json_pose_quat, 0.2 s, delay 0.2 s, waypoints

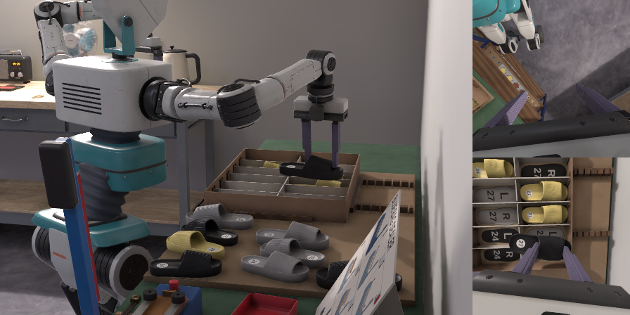R 282 -535 148, 11 3 -99, 31 -95 0, 61. L 393 272 251, 0 0 -100, 0 100 0, 128. Base. Camera -1180 -1549 626, 72 65 -26, 66 -75 -1
{"right": {"position": [0.282, -0.535, 0.148], "rotation": [0.009, -0.986, -0.158, -0.057], "gripper": 0.061}, "left": {"position": [0.393, 0.272, 0.251], "rotation": [0.001, 0.000, 1.000, 0.000], "gripper": 0.128}, "base": [0.000, 0.000, 0.000]}

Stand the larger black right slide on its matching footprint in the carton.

{"right": {"position": [0.385, -0.485, 0.148], "rotation": [0.008, -0.985, -0.159, -0.060], "gripper": 0.055}, "left": {"position": [0.393, 0.273, 0.250], "rotation": [0.001, -0.001, 1.000, 0.000]}}
